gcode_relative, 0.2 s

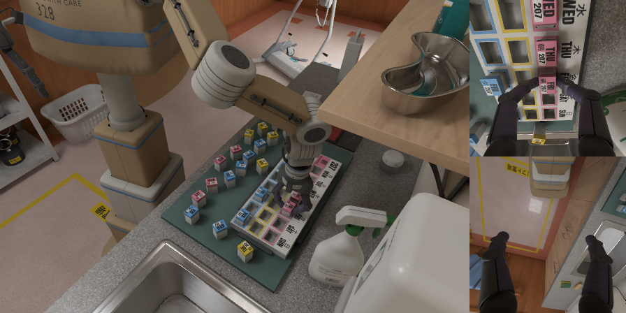R 284 -12 1274, 0 0 -100, 0 100 0, 126, tips 0 -74 146, 0 74 147. L 159 632 965, 0 0 -100, 24 97 0, 22, tips 0 20 146, 0 -19 146. Base. Camera 671 660 1640, -67 -25 -70, -35 94 1

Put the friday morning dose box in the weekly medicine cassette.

T2 G91 G1 X-0.1 Y-0.8 Z4.2 A0.0 B0.0 C0.0 S28.3
T2 M100 (thumb) 0.0 5.4 0.6
T2 M100 (index) 0.0 -5.5 0.6
